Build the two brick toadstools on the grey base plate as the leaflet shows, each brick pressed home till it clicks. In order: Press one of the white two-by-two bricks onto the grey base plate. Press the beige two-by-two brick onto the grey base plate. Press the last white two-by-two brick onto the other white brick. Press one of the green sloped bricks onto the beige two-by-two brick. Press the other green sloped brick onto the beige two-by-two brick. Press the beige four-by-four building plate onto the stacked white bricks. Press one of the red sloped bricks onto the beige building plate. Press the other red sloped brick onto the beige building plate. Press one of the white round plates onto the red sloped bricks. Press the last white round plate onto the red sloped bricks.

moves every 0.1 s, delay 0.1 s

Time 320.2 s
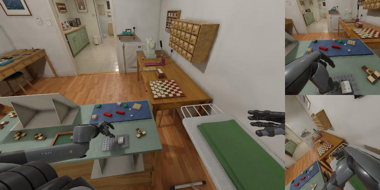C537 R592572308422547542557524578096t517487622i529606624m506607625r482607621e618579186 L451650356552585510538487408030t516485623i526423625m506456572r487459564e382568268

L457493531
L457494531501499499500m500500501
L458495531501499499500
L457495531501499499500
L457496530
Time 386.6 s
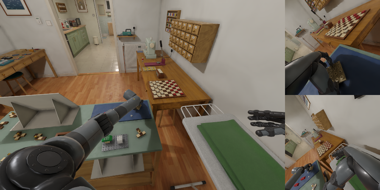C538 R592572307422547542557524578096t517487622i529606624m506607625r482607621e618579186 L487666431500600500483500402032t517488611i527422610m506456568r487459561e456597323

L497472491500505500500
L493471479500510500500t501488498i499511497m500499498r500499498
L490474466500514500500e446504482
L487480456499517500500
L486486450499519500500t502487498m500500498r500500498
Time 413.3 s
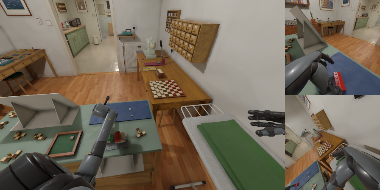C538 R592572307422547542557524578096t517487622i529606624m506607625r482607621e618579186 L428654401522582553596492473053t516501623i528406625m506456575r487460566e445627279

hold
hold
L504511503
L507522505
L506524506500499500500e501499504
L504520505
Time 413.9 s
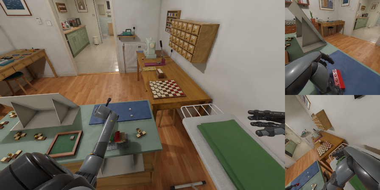C537 R592572308422547542557524578096t517487622i529606624m506607625r482607621e618579186 L429659402522582553596493473053t516501623i528406625m506456575r487460566e446627280

L501511503
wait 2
Lt501497500i500502500
Lt501495500i500504500
Lt500495500
Lt500495500i500504500
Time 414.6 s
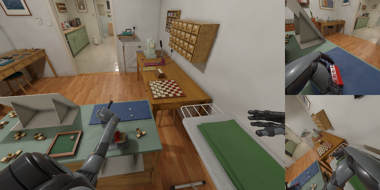C538 R592572307422547542557524578096t517487622i529606623m506607625r482607621e618579186 L430664403521582553596493473048t517497624i528409625m506456575r487460566e446626281

Lt500495500i500504500
Lt500495500i500504500
Lt500496500i500504500
Lt500496500i500504500
Lt500501500i500499500
Lt500490500i499510500m500500499r500500499
Lt501478498i498522498m500500497r500500497
Lt502468495i497532494
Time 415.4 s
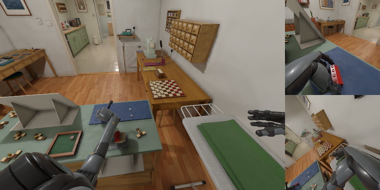C538 R592572307422547542557524578096t517487622i529606624m506607625r482607621e618579186 L430664404521582553596493473038t517490624i527415625m506456574r487460566e446626281

Lm500500497r500500497
L500501500t504468494i498531493m500500497r500500497
Lm500500497
Lm500500497r500500497
Lm500500497r500500497
L500499500
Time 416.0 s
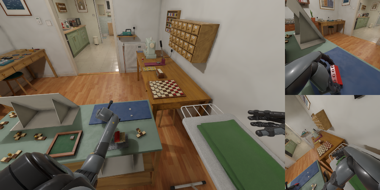C537 R592572308422547542557524578096t517487622i529606623m506607625r482607621e618579186 L430664404521582553596492473036t515489624i527417625m506456569r487460560e446626281

L500491500t505469494m500500497r500499498
L500480498500501500500
L504471493500506500500
L509468486500510500500t507469494m500499498r500499499
L515472478500514500500e483502477
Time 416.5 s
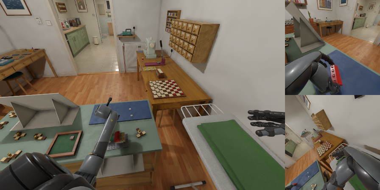C538 R592572307422547542557525578096t517487622i529606623m506607625r482607621e618579186 L431655401524582552594492468036t514489624i527417625m506456565r487459558e445627279

L520478472500517500500e475501470
L523484468500519500500r500499499e474499467
L525488467500519500500e478498467
L525491466500519500500
L525492466500519500500
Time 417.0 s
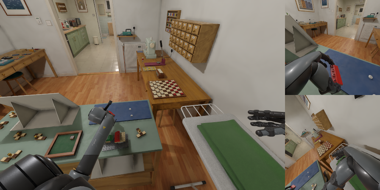C538 R592571307422547542557524578096t517487622i529606624m506607625r482607621e618579186 L444645385539582542580493440037t516489624i527417625m506455564r486457556e435627264

L525492466499519500500
L526492466499519500500
L525492466500519499500e481489475
L525493466500519499500e480487476
L526497466499518500500e482486478
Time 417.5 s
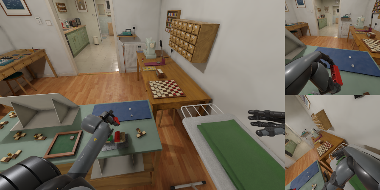C538 R592571307422547542557524578096t517487622i529606623m506607625r482607621e618579186 L457641366550582526554493416037t516489624i527417625m506455564r486457556e426623248

L525501468500518500500e484486479
L520511474500516499500
L514520481499513499500
L507522490499508500500
L502519497
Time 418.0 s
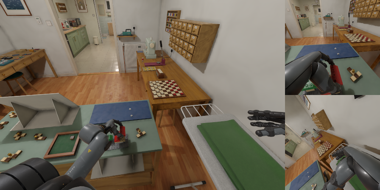C537 R592572308422547542557524578096t517487622i529606624m506607625r482607621e618579186 L468646351555583510529493404037t516489624i527417625m506455564r486457556e419617238

L500511500
hold
hold
hold
L498502499500499499500
L496505499
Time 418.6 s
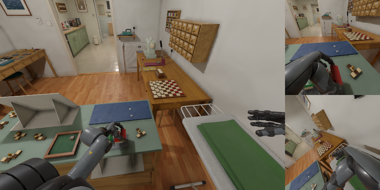C538 R592572307422547542557524578096t517487622i529606624m506607625r482607621e618579186 L468650351555583509528492404037t516489624i527417625m506455564r486457556e419617237

L496507498499499499500t507468494i497531493
L496507498499499499500
L497506499
L499505500500499500500
L501503500
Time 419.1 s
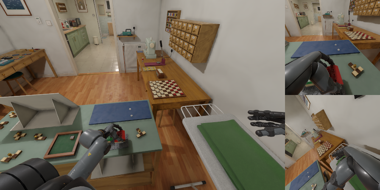C538 R592572307422547542557524578096t517487622i529606624m506607625r482607621e618579186 L467653350557582510529491405037t518489624i527417625m506455564r486457556e419616235

hold
L501501501
L499501502
L498501501
L498501499t503468493
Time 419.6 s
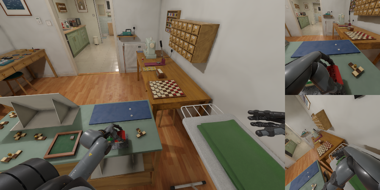C537 R592572308422547542557524578096t517487622i529606623m506607625r482607621e618579186 L467654351557582510530491405037t518490624i527417625m506455564r486457556e420617236

L499501497
L501501497
L502501499
L502501501
L501502502
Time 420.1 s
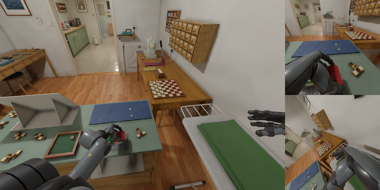C537 R592572308422547542557524578096t517487622i529606624m506607625r482607621e618579186 L467654350557582510530491405037t516489623i527416625m506455564r486457556e420616235

L499503501
L499505500
L499507500
L498508499
hold
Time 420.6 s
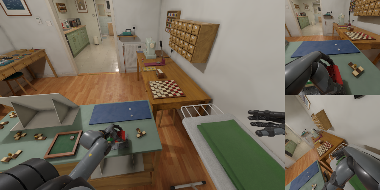C537 R592572308422547542557524578096t517487622i529606624m506607625r482607621e618579186 L467654351557582511530492405037t517490623i527417625m506455564r486457556e420616235

L499508500
hold
L499506500
L499504500
hold
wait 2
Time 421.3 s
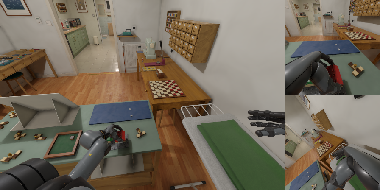C537 R592572308422547542557524578096t517487622i529606624m506607625r482607621e618579186 L467654350557582510529492405037t517490623i527417625m506455564r486457556e420616235

L499503500t502484498i499516498
Lt500501500i500501500
L499501500i500499500
L499500500t500501500i500499500
L500499500t500501500i500498500
L500497500t500502500i500498500
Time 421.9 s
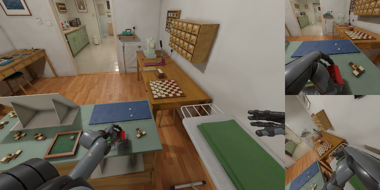C538 R592572307422547542557524578096t517487622i529606624m506607625r482607621e618579186 L466654350557582510530491405041t517493623i527415625m506455564r486457556e420616235

L501493500500500501500t500508500i501493500m500501504r500501504
L501491500499499504500t500506500i501494500m500501507r500501505
L501492500498498508500t500503500i500498500m500502507r500501505
L502493500498496511500m500500506r500501505
L502493500497496514500m500500504r500501505
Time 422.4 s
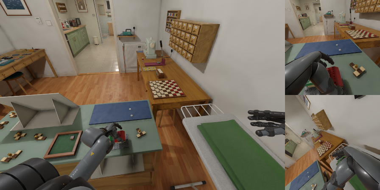C538 R592572307422547542557524578096t517487622i529606623m506607625r482607621e618579186 L467651350549586510533492406049t517499623i528409625m506457571r487459561e421617236

L502493500496495515500t500496500i500502500m500499504r500501505
L503493501496495515500t499491500i499507500
L503494501496496515500t500487500i499512500
L503494501495496515500t500488500i499512500
L503494501495495515500t500489500i499512500
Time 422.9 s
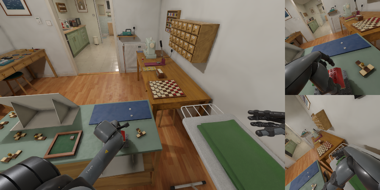C538 R592572307422547542557524578096t517487622i529606624m506607625r482607621e618579186 L467647350523597507543497410035t517488623i527419625m506456575r487460567e425622245

L504495501495496513500t500492500i499512500
L505497501496497511500t500493500i499512500e505504524
L504499501497497509500t500493500
L503500501498498506500t500491500i500506500
Lt500499500i500505499
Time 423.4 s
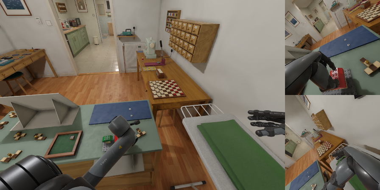C538 R592572307422547542557524578096t517487622i529606624m506607625r482607621e618579186 L468645350501600501550500413014t517476623i525435625m506456575r487460567e428625258

Lt501488497i499516495m500500498r500500498
Lt500498500i500501500m500500499r500500499
Lt500497500r500500501
Lt500499500i500498501r500500501
Lt501487496i499512495m500500498r500500498
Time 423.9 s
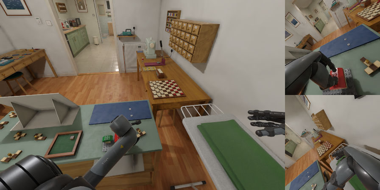C538 R592572307422547542557524578096t517487622i529606624m506607625r482607621e618579186 L468645350500600501550500413006t517470623i525440625m506456574r487460567e429625259

L500502500499500500500t500500501i500498500m500500501r500500499
L500506500r500500501
L499509500r500500502
L499509500r500500501
L499508500
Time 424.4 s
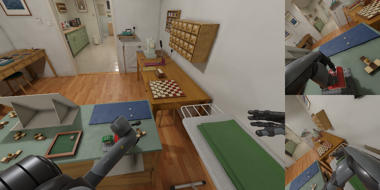C538 R592572307422547542557524578096t517487622i529606624m506607625r482607621e618579186 L468648350500600500550500413005t517469624i525438624m506456575r487460567e429625259

L499509499
L499511499
L499516499i500499501
L499520499498499500500
L499521498
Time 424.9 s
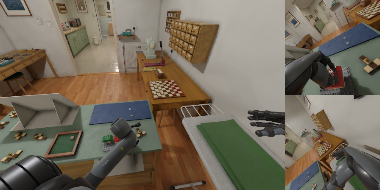C537 R592572308422547542557524578096t517487622i529606623m506607625r482607621e618579187 L468650351501600501550501413005t517469624i525438625m506456575r487460567e429625258

L500522499
L501522499t500502500
R499501505 L499502503499500500500i500499501
hold
hold
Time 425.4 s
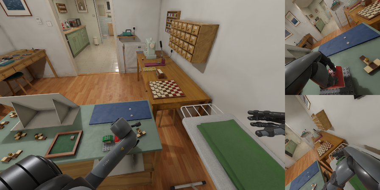C537 R592572308422547542557524578096t517487622i529606623m506607625r482607621e618579186 L468649351501600501551501414006t517470623i525438625m506456575r487460567e430625258

L500503499t500499500
L500503499500500500500t500499500i500496500
L500502500i500497500
L500501501t500502500i501496500
L499496500498501500500i501495500
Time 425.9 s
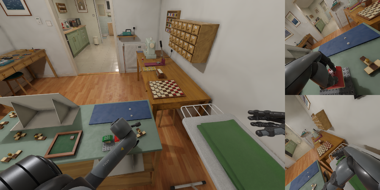C537 R592572308422547542557524578096t517487622i529606624m506607625r482607621e618579186 L468650351501600502551501414006t517469623i525438625m506456575r487460567e429625257

L499492499497501501500
L499493499i500499500
L500497499i500502500
hold
hold
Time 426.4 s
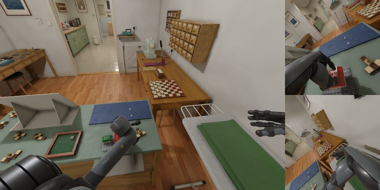C538 R592572307422547542557524578096t517487622i529606624m506607625r482607621e618579186 L468647351500600499550499413010t517471623i525435625m506456575r487460567e430625259

L500496500t500503500i500498500
L500491500
L500484500
L500477500i500499500
L500472501
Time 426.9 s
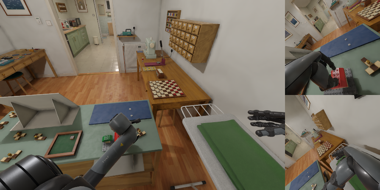C538 R592572307422547542557524578096t517487622i529606624m506607625r482607621e618579186 L468642350500600499550499413013t517474623i525433625m506456575r487460567e430626260

L499473501e503500515
L500483500e501499511
L500494500
hold
hold
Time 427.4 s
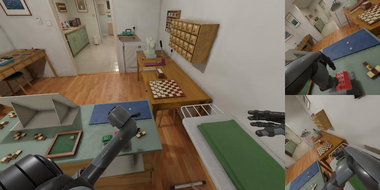C538 R592572307422547542557524578096t517487622i529606624m506607625r482607621e618579186 L468633351500600499550499413013t517474623i525433625m506456575r487460567e432626265

hold
Lt500504501i501494501
Lt500516502i502482502
Lt500529501i503473501
Lt500532498i503469498
Lt500525496i502478497
hold
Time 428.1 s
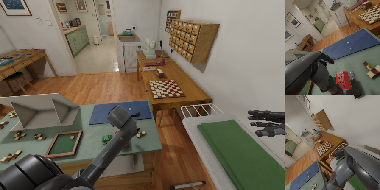C538 R592572307422547542557524578096t517487622i529606624m506607625r482607621e618579186 L468633351500600499550499413059t517504624i528402626m506456575r487460567e432626265

hold
hold
hold
L500502509500499500500t500488502i499505501
L501504520500498500500t500483500i499511501
L502506532500496500500t500483497i499511501
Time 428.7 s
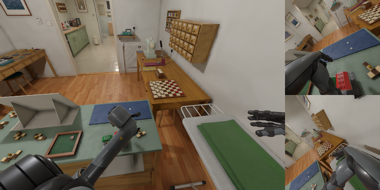C537 R592572308422547542557524578096t517487622i529606624m506607625r482607621e618579186 L468633352500600499551499414069t517511622i529396624m506456575r487460567e432626266

L503508540500495500500t500486491i499512497
L503509545500495500500t500487486i499512491
L503510548501495500500t500489488i499512486e513493536
L503509550501495500500t500490493i499511487e513490537
L503510550501494500500t500490497i499510492e515489536
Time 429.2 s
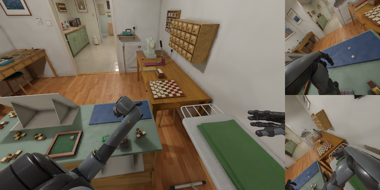C538 R592572307422547542557524578096t517487622i529606624m506607625r482607621e618579186 L469638374500600498558499418032t517485610i527418617m506456575r487460567e440625283

L504510550501494500500t500489499i499511497e517487535
L504510550501494500500t500491499i499510499e517484535
L503510549501495500500t501500500i500502499
L503511549502495500500t501496498i500506497m500500498r500500498
L503515548502494500500t500504500i499504500m500501500r500500499
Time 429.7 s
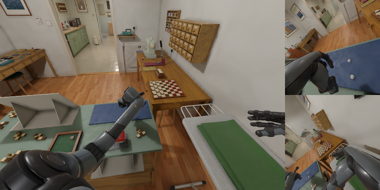C538 R592572307422547542557524578096t517487622i529606624m506607625r482607621e618579186 L471643401500600498566498425012t517473607i526432609m506456575r487460567e450616303

L504520545501494500500t500500501i500504501m500500501r500500501
L503525534501495500500t500499501m500500501r500500501
L502528522502497500500
L500525510t500495498i499507498m500500498r500500499
L500518503t500499500i500501500m500500499r500500499
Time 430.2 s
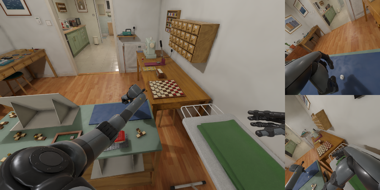C538 R592572307422547542557524578096t517487622i529606623m506607625r482607621e618579186 L472655421500600498573499432010t518472608i526436609m506456575r487460567e462603318

L500510500501500500500t500496499i500504499
Lt499501501i500497501m500500501r500500501
Lr500500501
hold
L500501500t500503500i500497500
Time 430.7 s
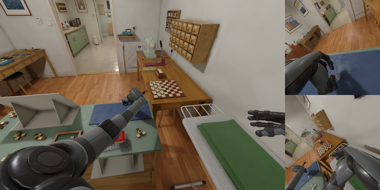C538 R592572307422547542557524578096t517487622i529606624m506607625r482607621e618579186 L472660422500600500573500432007t517470607i525438609m506456575r487460567e464602319

L501507498i500497500
L502513495500499500500
L501515496
L501513498
L501510499
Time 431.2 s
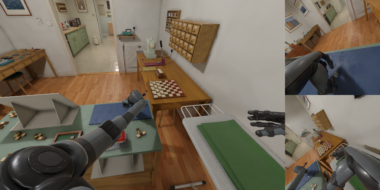C538 R592572307422547542557524578096t517487622i529606624m506607625r482607621e618579186 L473664421500600500574500432011t517473607i526434609m506456575r487460567e465602318

L500507500
L500503500
hold
Lt500497500i500503500
Lt500495500i499505500
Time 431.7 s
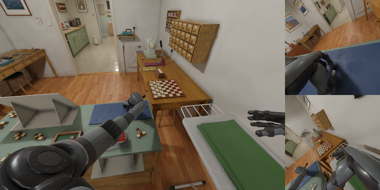C538 R592572307422547542557524578096t517487622i529606624m506607625r482607621e618579186 L473668421500600500574500432011t517473607i526434609m506456575r487460567e466602318

hold
Li499505500
Li499505500
Lt500499500i499505500
Lt500498500i499505500
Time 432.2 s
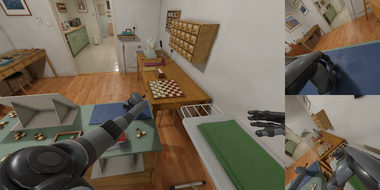C538 R592572307422547542557524578096t517487622i529606624m506607625r482607621e618579186 L473668421500600500574500432003t517468607i525441609m506456575r487460567e466602318

Lt500500499i500501499
Lt501498498i500503498m500500498r500500498
Lt501496498i500503497m500500497r500500497
hold
L500500500t501494498i500505498m500500497r500500497
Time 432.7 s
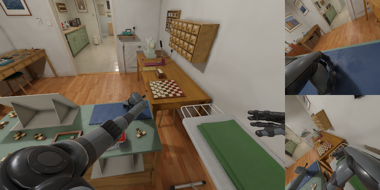C538 R592572307422547542557524578096t517487622i529606624m506607625r482607621e618579186 L473668421500600500574500432003t517469607i525443609m506456573r487460565e466602318

Lm500500497r500500497
Lm500500497
Lt501495498m500500497r500500497
L500499500
L500494500m500500497r500500497
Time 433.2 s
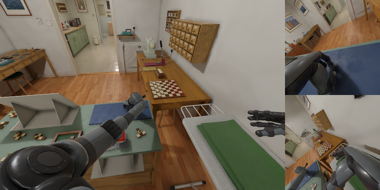C538 R592572307422547542557524578096t517487622i529606624m506607625r482607621e618579186 L473668421500600500574500432002t517468607i525443609m506456569r487460561e466602319

L500487500
L499479497500499500500m500500497r500499498
L498474492500498500500
L497471482500496500500
L496471471500493500500m500499498r500499499
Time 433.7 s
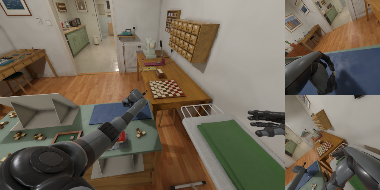C538 R592572307422547542557524578096t517487622i529606624m506607625r482607621e618579186 L473659419500600500575500434002t517468607i525443609m506456565r487459558e463605316

L495476460500491500500
L494481453499490501500e485522473
L494486450499490501500
L495488450499491500500
L494489450498490500500
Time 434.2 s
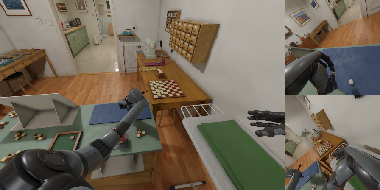C538 R592572307422547542557524578096t517487622i529606624m506607625r482607621e618579186 L470647398500600501584501446003t517468607i525443609m506455563r487458557e454617303

L494489450498490501500
L494489449499490501500
L494490450499490501500e512514464
L495496452498491501500e525513459
L495503456498491501500e526510458
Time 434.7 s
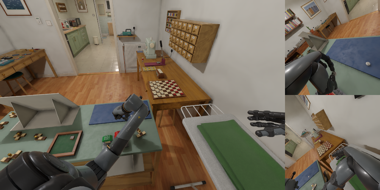C538 R592572307422547542557524578096t517487622i529606624m506607625r482607621e618579186 L467641371500600501592501462003t517468607i525443609m506455563r487458557e454626284

L497512468499493501500e515506466
L498520481499495500500
L499521491
L500517497
L500509500
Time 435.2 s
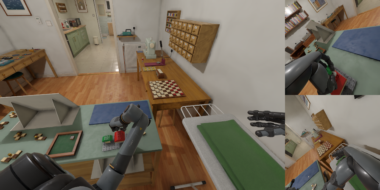C537 R592572307422547542557524578096t517487622i529606624m506607625r482607621e618579186 L465648356500600500596500472003t517468607i525443609m506455563r487458557e461629269

hold
hold
hold
L500502500501500501500
L500505501502500501500
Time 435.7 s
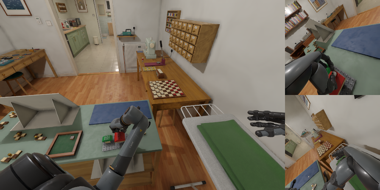C538 R592572307422547542557524578096t517487622i529606623m506607625r482607621e618579186 L465650356499600500596500472003t517468607i525443609m506455563r487458557e461629268

L499506501
L500504500
L499502500
hold
L500501499
